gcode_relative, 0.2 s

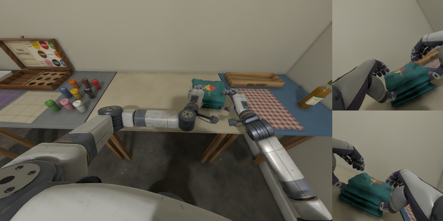R 638 -163 99, 67 40 -63, 66 7 75, 59, tips 15 10 124, 21 84 125, 4 84 125, -13 84 122, -28 86 109. L 622 -43 102, 73 -25 -64, -67 -6 -74, 59, tips 14 -10 124, 21 -84 125, 4 -84 125, -13 -84 122, -28 -87 109. Base. Camera 126 21 512, 64 18 -75, 27 -96 0

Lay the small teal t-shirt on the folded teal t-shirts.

T1 G91 G1 X-7.0 Y-3.8 Z8.5 A-0.3 B1.2 C0.5 S61.2
T1 M100 (middle) 0.0 0.9 0.0
T2 G91 G1 X-3.6 Y6.0 Z9.0 A0.5 B1.7 C-1.3 S62.0
T2 M100 (thumb) 0.9 1.5 0.0
T2 M100 (index) 0.0 -1.6 0.0
T2 M100 (little) 0.4 -1.1 0.0
